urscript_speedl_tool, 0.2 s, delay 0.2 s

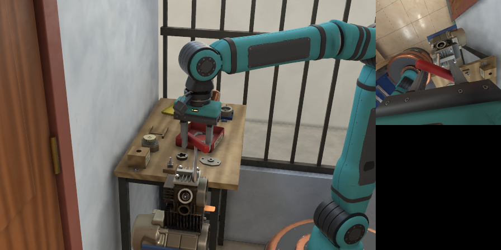R 34 501 957, 0 100 0, -95 0 30, 51. Base. Camera 712, 1 42 91, 100 -3 0

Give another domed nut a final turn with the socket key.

speedl(in_tool([-0.002, 0.003, 0.000, 0.00, 0.01, -1.48]), a=5)
rq_move(253)
set_base([0.000, 0.000, 0.00])
